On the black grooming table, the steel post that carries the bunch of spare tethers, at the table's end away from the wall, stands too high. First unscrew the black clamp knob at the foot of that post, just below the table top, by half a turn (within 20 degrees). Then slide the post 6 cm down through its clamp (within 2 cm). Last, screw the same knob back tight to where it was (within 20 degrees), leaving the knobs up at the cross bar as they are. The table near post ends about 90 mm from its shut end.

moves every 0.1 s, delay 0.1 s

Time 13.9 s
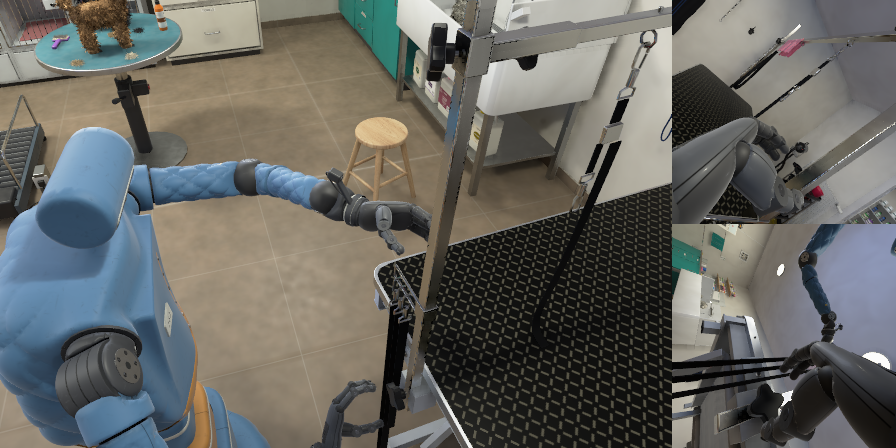C543 R519766388594500534476429566073t517502624i528592625m506592625r483593621e443733307 L536661411534500406406500466054t517488624i527419625m506418625r484417621e446690499

L496497502
hold
L498498501
hold
Rt500501500i500499500m500499500r500499500 L498499500500500499500t500499500i500501500m500501500r500501500
R504498502499500500500t500503500r500497500 L500498495t500497500r500503500
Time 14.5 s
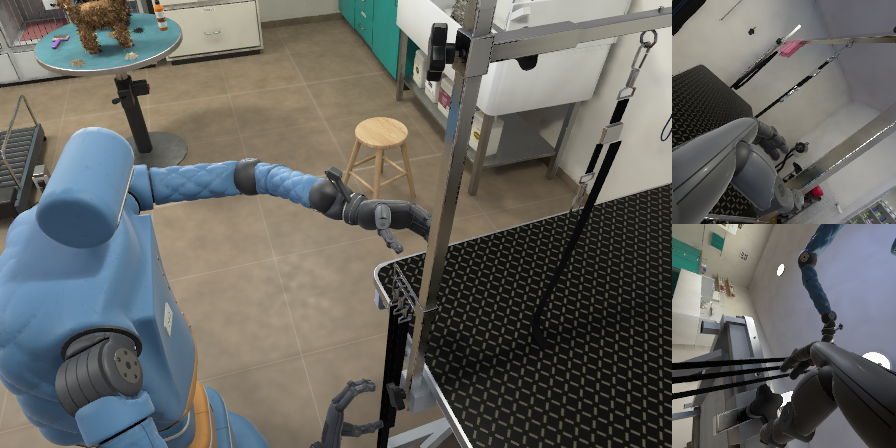C543 R519765388594500534476429566075t517501624i528592625m506592625r483593621e443733307 L536660412534500406406500466054t517488624i527418625m506418625r484417621e446690499

R510498504498500500500t500501500r500499500 L503497487t500499500r500502500
R515497506t500505500i500495500m500495500r500496500 L505498481t500496500i500504500m500505500r500505500
R517497506499500499500t500508501m500497500r500495500 L505498479499500499500t500492500i500505500m500503500r500505500e505493479
R516498507t499500500i500499500m500499500r500499500 L505498481t499500500i500501500m500501500r500502500e504489482
R513498506t500503500i500497500m500496500r500496500 L504498485t500497500i500504500m500504500r500504500e503487485
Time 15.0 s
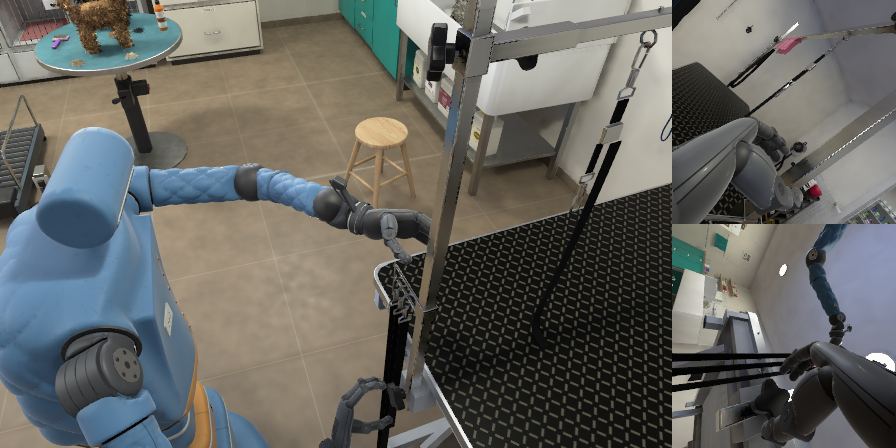C543 R525765390594500534475430567066t517506624i527588625m506589625r484589621e446733310 L539660404534500406406500466046t517484624i526422625m506421625r485422621e448688492

R509498505t500507499i499491500m500490500r501491500 L502498489t500493500i499509500m500510500r501509500e502489488
R506498503t500510500i499488500m500488500r501488500 L501498492t500489500i499512500m500512500r501512500e501491491
R503499502t500510500i499488500m500488500r501488500 L500499494t500489500i499512500m500512500r501512500
R502499502t500510500i500501500m500499500r501493500 L499498497t500489500i499511500m500511500r500505500
R502499501t501508499i500495499m500498499r500498500 L498498498t500497499i500503499m500500499
